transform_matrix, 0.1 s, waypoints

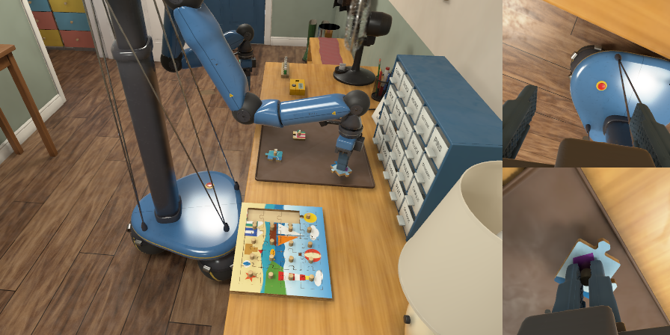R 533 -376 56, 0 0 -100, -57 -82 0, 11. L 290 250 53, 0 0 -100, 0 -100 0, 94. Base. Camera 131 -1174 750, 10 76 -64, 99 -13 0
right matrix: 0.822 -0.569 0.004 0.533 -0.569 -0.822 0.000 -0.376 0.003 -0.002 -1.000 0.056; gripper: 0.011
left matrix: 1.000 0.000 0.002 0.290 0.000 -1.000 -0.003 0.250 0.002 0.003 -1.000 0.053; gripper: 0.094
base: 0.000 0.000 0.000

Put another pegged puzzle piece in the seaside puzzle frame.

right matrix: 0.902 -0.432 0.003 0.505 -0.432 -0.902 0.000 -0.399 0.002 -0.001 -1.000 0.056; gripper: 0.000
left matrix: 1.000 0.000 0.000 0.290 0.000 -1.000 0.000 0.251 0.000 0.000 -1.000 0.053
base: 0.000 0.000 0.001
